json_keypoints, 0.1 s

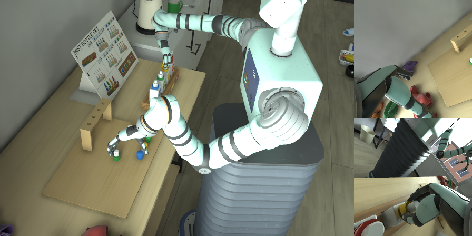R 337 -516 939, 0 0 -100, -19 98 0, 23, tips 13 20 104, 21 56 105, 5 56 105. L 454 214 1104, 0 0 -100, -100 0 0, 81, tips 13 10 103, 18 -89 104, 3 -89 105. Base. Camera 390 990 1926, -7 -75 -66, -100 2 7
{"right": {"points": [337.3, -515.8, 1059.1, 341.5, -536.9, 939.1, 333.1, -494.6, 939.1], "thumb": [13.0, 20.1, 104.1], "index": [20.6, 55.6, 105.2], "middle": [5.3, 56.2, 105.4]}, "left": {"points": [454.6, 213.7, 1223.7, 404.0, 213.9, 1103.8, 504.6, 213.9, 1103.6], "thumb": [12.8, 10.3, 103.3], "index": [17.8, -89.0, 104.3], "middle": [3.5, -89.5, 105.3]}, "base": [0.0, 0.0, 0.000]}

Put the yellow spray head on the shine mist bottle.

{"right": {"points": [337.5, -516.3, 1057.5, 340.0, -530.3, 937.5, 334.6, -502.6, 937.5], "thumb": [14.7, 35.3, 100.4], "index": [19.2, 47.7, 103.1], "middle": [5.1, 48.2, 102.7]}, "left": {"points": [454.5, 213.8, 1223.7, 404.0, 213.8, 1103.8, 504.6, 213.8, 1103.5]}}
